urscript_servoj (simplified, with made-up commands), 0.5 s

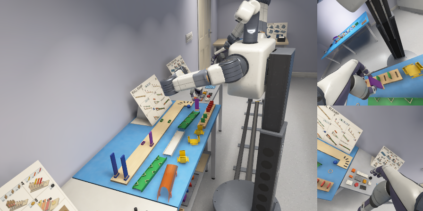R joints -7 146 -40 123 60 9 70, 409 -472 334, 0 0 -100, 100 0 0, 96, tips 15 -12 123, 21 106 124, 4 106 125, -13 107 122, -28 104 102. L joints 72 10 -88 83 -71 81 96, 401 -69 184, 0 0 -100, 90 44 0, 12, tips 15 -27 124, 15 -64 126, 7 -44 66, -10 -40 58, -21 -39 53. Torso joints 789. Base. Camera -290 1254 842, 56 -71 -42, -81 -58 -9
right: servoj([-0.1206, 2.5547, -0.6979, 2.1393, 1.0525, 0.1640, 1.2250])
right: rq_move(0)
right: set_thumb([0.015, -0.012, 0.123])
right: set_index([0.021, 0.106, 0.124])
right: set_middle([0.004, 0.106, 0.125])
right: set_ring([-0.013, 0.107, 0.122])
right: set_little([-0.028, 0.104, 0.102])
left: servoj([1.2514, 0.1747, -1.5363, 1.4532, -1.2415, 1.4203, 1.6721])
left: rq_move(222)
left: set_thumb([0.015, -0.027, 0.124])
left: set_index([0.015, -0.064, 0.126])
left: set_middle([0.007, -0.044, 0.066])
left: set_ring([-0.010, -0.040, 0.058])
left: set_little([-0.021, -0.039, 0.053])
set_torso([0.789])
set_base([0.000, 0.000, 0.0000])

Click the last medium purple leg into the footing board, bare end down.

right: servoj([-0.1209, 2.5548, -0.6974, 2.1394, 1.0525, 0.1626, 1.2247])
left: servoj([1.2662, 0.5484, -1.4665, 1.6081, -1.2047, 1.3500, 1.8013])
left: rq_move(255)
left: set_thumb([0.016, -0.040, 0.121])
left: set_index([0.017, -0.052, 0.122])
left: set_middle([0.007, -0.045, 0.063])
left: set_ring([-0.011, -0.041, 0.056])
left: set_little([-0.021, -0.041, 0.051])
set_base([0.000, 0.000, 0.0001])
